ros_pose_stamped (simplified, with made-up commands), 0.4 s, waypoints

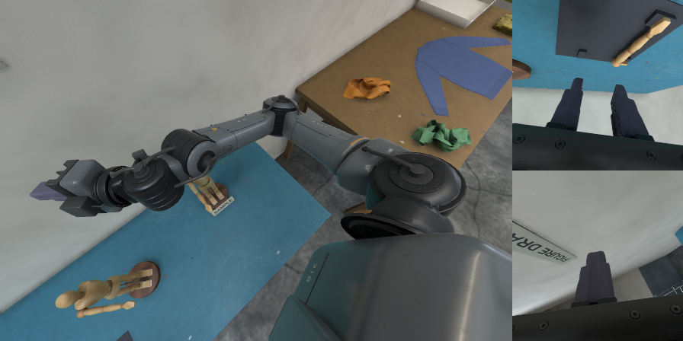R 554 76 511, 82 56 -12, -24 15 -96, 0. L 330 500 104, 75 8 -66, 4 99 16, 37. Base. Camera 193 -50 809, 22 -34 -91, -83 -55 0
right_pose: {position: {x: 0.5536, y: 0.0758, z: 0.5106}, orientation: {x: -0.610, y: 0.433, z: -0.232, w: 0.622}}
right_gripper: {position: 0.0000}
left_pose: {position: {x: 0.3298, y: 0.4998, z: 0.1043}, orientation: {x: 0.049, y: 0.910, z: 0.064, w: 0.407}}
left_gripper: {position: 0.0369}
base: {forward: 0.0000, left: 0.0000, turn_left: 0.000}

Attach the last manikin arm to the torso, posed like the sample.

right_pose: {position: {x: 0.5519, y: 0.0615, z: 0.5096}, orientation: {x: -0.576, y: 0.462, z: -0.246, w: 0.628}}
left_pose: {position: {x: 0.3332, y: 0.5640, z: 0.0865}, orientation: {x: 0.113, y: 0.961, z: -0.010, w: 0.253}}
base: {forward: -0.0003, left: -0.0006, turn_left: -0.001}
